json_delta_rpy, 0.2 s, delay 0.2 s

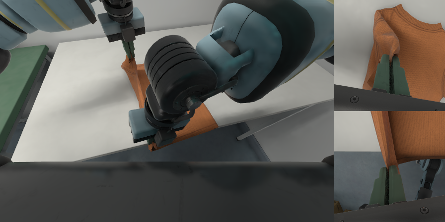R 301 40 870, -10 26 -96, 35 -89 -28, 3. L 599 132 920, 14 10 -99, 49 -87 -2, 3. Base. Head 0 60. Camera 217 0 1169, 50 0 -87, 0 -100 0

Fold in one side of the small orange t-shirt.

{"right": {"position": {"x": 2.9, "y": -7.2, "z": -6.2}, "rotation": {"roll": 1.3, "pitch": 0.3, "yaw": -0.1}}, "left": {"position": {"x": 5.5, "y": -15.1, "z": -11.6}, "rotation": {"roll": -0.3, "pitch": -1.5, "yaw": 6.1}, "grip": 0.02}}
